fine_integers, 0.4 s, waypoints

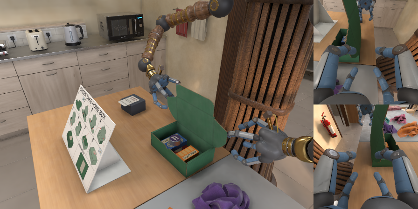R 442 -220 958, 3 89 -45, 65 -36 -67, 84, tips 0 -52 179, 51 0 179, 0 52 179, -52 0 179. L 469 191 959, -8 -89 -46, -69 -28 66, 84, tips 0 52 179, 51 0 179, 0 -52 179, -52 0 179. Base. Camera 1117 470 1487, -55 -67 -50, -77 64 -1
44250,-22027,95849,-19479,-7028,-4763,8382,0,-5181,17867,5061,-36,17874,42,5160,17852,-5182,-21,17874,46881,19118,95886,18970,-8244,3933,8431,0,5222,17881,5126,-29,17876,-5,-5169,17908,-5171,-48,17854,0,0,0

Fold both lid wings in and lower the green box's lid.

48474,-21635,95849,-20732,-7157,-3532,8423,0,-5223,17862,5261,64,17874,42,5165,17846,-5190,-21,17869,50597,17332,95886,20258,-8381,2795,8386,0,5189,17875,5185,-21,17893,-5,-5138,17914,-5140,-48,17847,25,-5,-4
